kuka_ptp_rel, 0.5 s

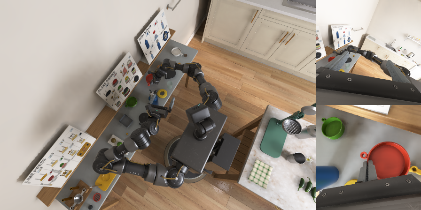R joints 55 48 -53 78 -63 -15 -113, 643 -358 890, 42 29 -86, 58 -81 1, 3. L joints 106 22 -53 140 -52 -18 -27, 326 -82 1391, 17 -97 -18, -96 -21 20, 110. Torso joints 784. Base. Camera 95 249 2250, 25 -30 -92, -85 -51 -7

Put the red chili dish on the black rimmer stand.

R: PTP_REL {A1 -5.59, A2 16.15, A3 6.04, A4 16.25, A5 -1.31, A6 -0.60, A7 17.35}
R: GRIP(0.0)
L: PTP_REL {A1 0.08, A2 -0.06, A3 -0.02, A4 0.00, A5 -0.03, A6 -0.04, A7 0.08}
